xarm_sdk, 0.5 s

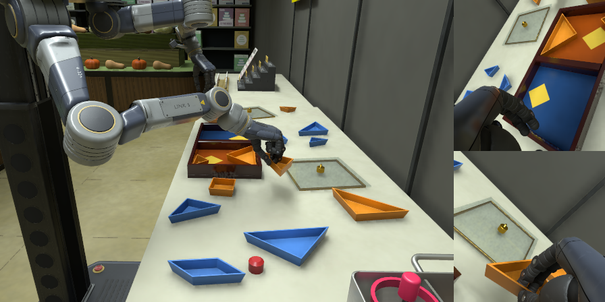R 599 -110 96, 26 6 -96, 93 26 26, 0, tips 15 40 123, 24 52 125, 7 52 125, -10 42 56, -22 42 51. L 371 398 197, -7 5 -100, -82 57 9, 25, tips 15 -27 124, 23 -66 126, 6 -67 125, -10 -40 66, -22 -39 59. Base. Camera 482 -941 445, -1 93 -36, 100 1 1
right.set_servo_cartesian([599.4, -110.5, 96.1, 164.7, 0.4, 105.4])
right.set_gripper_position(0)
right.move_thumb(15.1, 40.5, 123.2)
right.move_index(24.0, 51.8, 125.0)
right.move_middle(6.5, 52.0, 124.8)
right.move_ring(-9.8, 42.0, 56.1)
right.move_little(-22.0, 42.1, 50.9)
left.set_servo_cartesian([371.3, 397.6, 197.2, 175.0, 0.3, -124.9])
left.set_gripper_position(218)
left.move_thumb(15.0, -27.0, 124.5)
left.move_index(23.3, -66.4, 125.9)
left.move_middle(6.0, -66.8, 125.2)
left.move_ring(-9.9, -40.1, 66.4)
left.move_little(-21.5, -39.3, 59.2)
base.move(0.0, 0.0, 0.0)

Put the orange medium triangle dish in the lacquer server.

right.set_servo_cartesian([552.5, -47.8, 96.2, 164.6, -0.2, 136.3])
right.move_thumb(20.9, 77.6, 101.1)
right.move_index(18.6, 33.0, 115.7)
right.move_middle(4.2, 33.3, 113.5)
right.move_ring(-9.9, 41.9, 56.4)
right.move_little(-21.3, 41.3, 51.5)
left.set_servo_cartesian([371.5, 397.7, 197.5, 175.0, 0.3, -124.9])
left.move_thumb(15.2, -27.0, 124.5)
left.move_middle(6.0, -67.0, 125.3)
left.move_ring(-10.2, -40.2, 66.0)
left.move_little(-21.2, -39.3, 59.5)
base.move(0.1, 0.0, 0.0)
